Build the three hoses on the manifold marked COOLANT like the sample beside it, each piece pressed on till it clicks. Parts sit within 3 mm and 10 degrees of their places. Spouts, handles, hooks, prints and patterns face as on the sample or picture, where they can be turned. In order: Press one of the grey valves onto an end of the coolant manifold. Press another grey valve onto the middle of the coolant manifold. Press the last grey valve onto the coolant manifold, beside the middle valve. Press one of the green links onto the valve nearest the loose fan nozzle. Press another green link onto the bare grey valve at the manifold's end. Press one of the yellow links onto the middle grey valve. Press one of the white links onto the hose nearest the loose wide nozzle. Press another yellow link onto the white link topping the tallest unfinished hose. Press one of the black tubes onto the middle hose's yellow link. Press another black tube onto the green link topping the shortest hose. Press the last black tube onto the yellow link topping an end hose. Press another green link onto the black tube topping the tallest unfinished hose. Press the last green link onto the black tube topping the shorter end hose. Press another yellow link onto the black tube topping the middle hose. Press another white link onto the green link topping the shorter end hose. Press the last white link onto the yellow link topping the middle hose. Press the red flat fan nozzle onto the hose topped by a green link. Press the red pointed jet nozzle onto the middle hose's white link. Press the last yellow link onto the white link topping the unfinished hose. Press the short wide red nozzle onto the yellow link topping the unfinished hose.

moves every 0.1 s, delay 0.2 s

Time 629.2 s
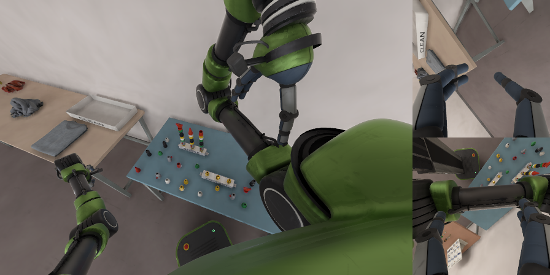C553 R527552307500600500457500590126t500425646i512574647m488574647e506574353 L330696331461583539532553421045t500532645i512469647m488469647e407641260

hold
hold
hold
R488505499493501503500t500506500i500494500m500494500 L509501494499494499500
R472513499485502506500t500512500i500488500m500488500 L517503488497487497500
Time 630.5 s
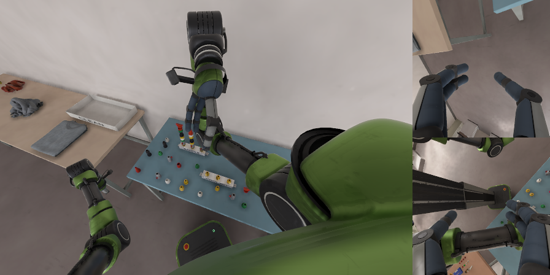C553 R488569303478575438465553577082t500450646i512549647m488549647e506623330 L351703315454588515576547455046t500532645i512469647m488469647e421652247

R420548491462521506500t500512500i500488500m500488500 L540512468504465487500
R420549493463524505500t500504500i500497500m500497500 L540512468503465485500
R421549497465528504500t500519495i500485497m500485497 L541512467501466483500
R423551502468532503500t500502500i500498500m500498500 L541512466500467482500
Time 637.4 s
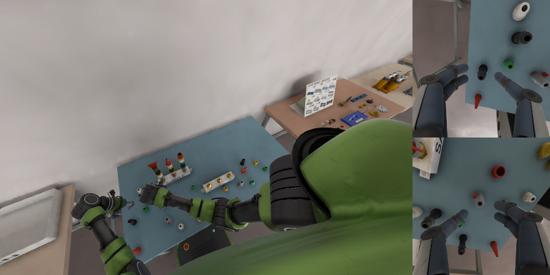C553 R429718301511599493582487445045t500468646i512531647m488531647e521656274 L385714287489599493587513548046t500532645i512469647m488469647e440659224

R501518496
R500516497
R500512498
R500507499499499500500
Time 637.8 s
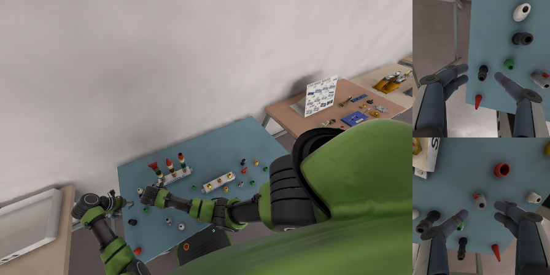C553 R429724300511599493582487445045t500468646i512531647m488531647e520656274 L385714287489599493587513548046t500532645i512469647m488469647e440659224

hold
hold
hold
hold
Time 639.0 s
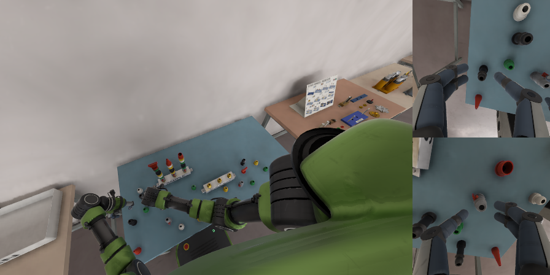C553 R429726300511599492583486445045t500468646i512531647m488531647e520655274 L385714287489599493587513548046t500532645i512469647m488469647e440659224

R502519501t500512500i500488500m500488500
R503524500t500512500i500488500m500488500
R502520500t500511500i500488500m500488500
R501512500t500511496i500492497m500492497
R501506500t500503500i500497500m500497500
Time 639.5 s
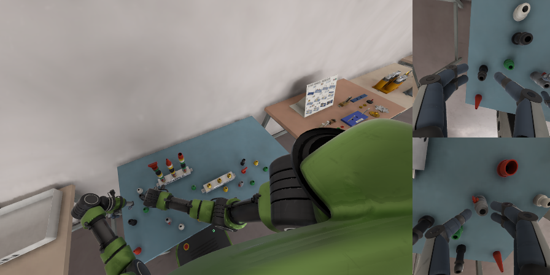C553 R429733300511599493582487445025t500478646i512521647m488521647e519655274 L385714287489599493587513548046t500532645i512469647m488469647e440659224

Rt500508497i500495498m500494498
R502499499t500516494i500487496m500486496
R504489500500504500500t500526486i500478491m500478490
R506477501500509500500i500479491m500478490
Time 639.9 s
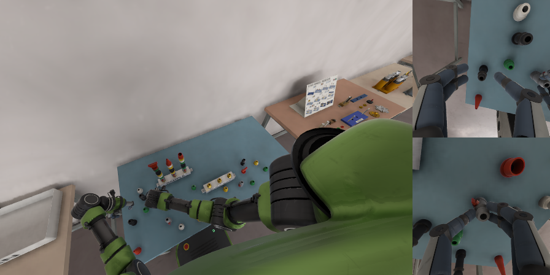C553 R429735300511599493582487445015t500484644i512516646m488517646e519655274 L385714287489599493587513548046t500532645i512469647m488469647e440659224

R517468506500519500500t500523488i500481492m500479491
R528466511500525500500t500521490i500482493m500480492
R526475510500521500500t500520491
R515486505500512500500m500481492
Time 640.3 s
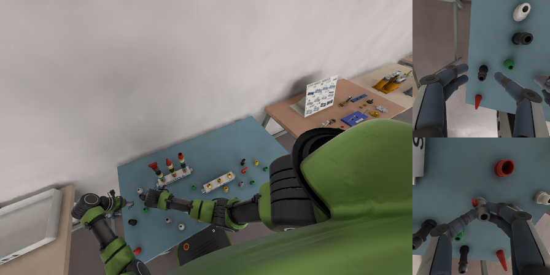C553 R432727301509599492574487434013t500486643i512515646m488516646e524657273 L385714287489599493587513548046t500532645i512469647m488469647e440659224

Rt500519491i500483493
Rt500518492m500482493
Ri500484494
Rt500517493i500485494m500483493
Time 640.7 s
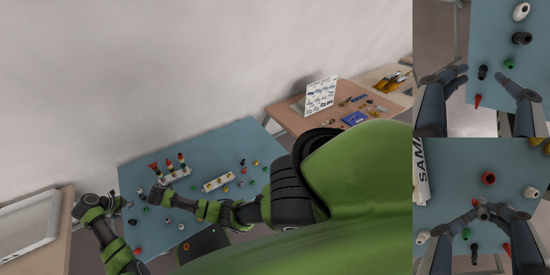C553 R437722303508599490563487423013t500485644i512515646m488516646e526657273 L385714287489599493587513548046t500532645i512469647m488469647e440659224

hold
R505495501500503500500
R511488504500509500500
R523483509500518500500t500516493i500486494
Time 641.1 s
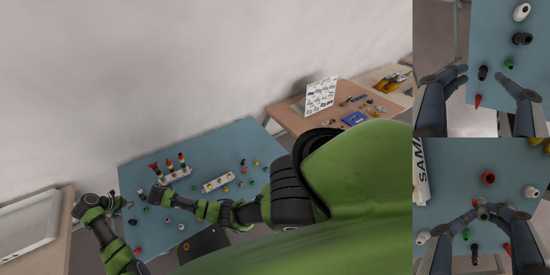C553 R437722303508599490562487423013t500485644i512515646m488516646e527657273 L385714287489599493587513548046t500532645i512469647m488469647e440659224

R537483515500526500500m500484494
R549486520500532500500i500486495
R557490523500536500500
R560492524500538500500
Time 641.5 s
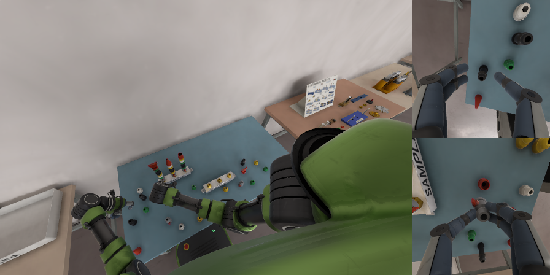C553 R448717308505599488539487409013t500485644i512515646m488516646e534658271 L385714287489599493587513548046t500532645i512469647m488469647e440659224

R561494524500538499500
R561494524500538499500
R561494525500538499500t500515494
R561494525500538499500
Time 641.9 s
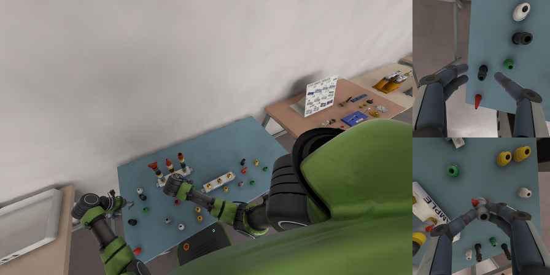C553 R468714317499599487495487401013t500485644i512515646m488516646e545659267 L385714287489599493587513548046t500532645i512469647m488469647e440659224

R562494525500539499500
R562494524500539500500
R561494524500538500500t500514494i500488495m500485494
R561494524500538499500m500486494
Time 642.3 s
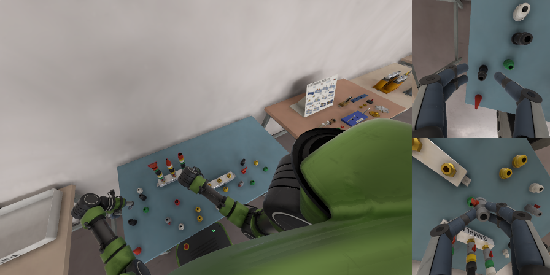C553 R487712325493599488456486412014t500485644i512515646m488516646e551658262 L385714287489599493587513548046t500532645i512469647m488469647e440659224

R561494525500538499500
R561494525500539499500
R561494525500539499500
R561495524500538499500
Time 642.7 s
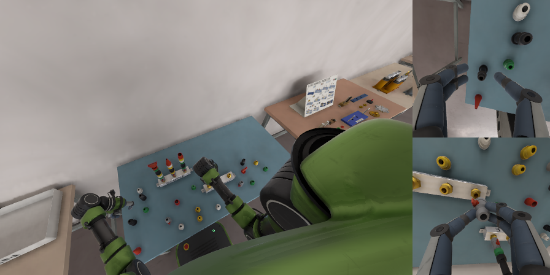C553 R510710335487599492417485446014t500485644i512515646m488516646e551658258 L385714287489599493587513548046t500532645i512469647m488469647e440659224

R561496524500538499500
R558501522500536500500
R550507520500533500500
R538513515500527499500
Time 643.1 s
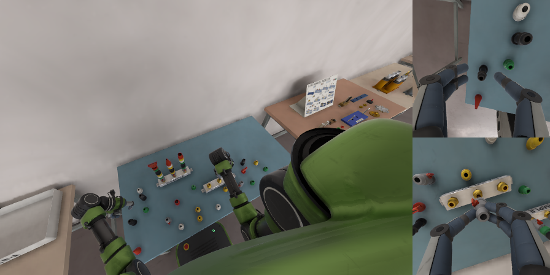C553 R529709342485599498403485483014t500485644i512515646m488516646e546658259 L385714287489599493587513548046t500532645i512469647m488469647e440659224

R524516510500520499500
R512514505500512499500
hold
hold
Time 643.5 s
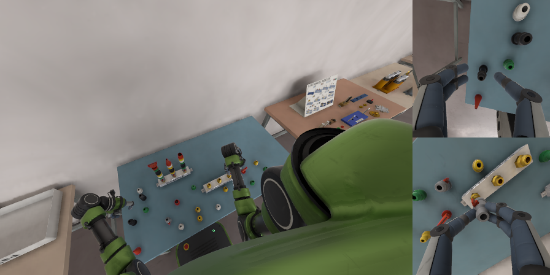C553 R541713347485599502402485514014t500485644i512515646m488516646e544659263 L385714287489599493587513548046t500532645i512469647m488469647e440659224

hold
hold
hold
hold
R500500499
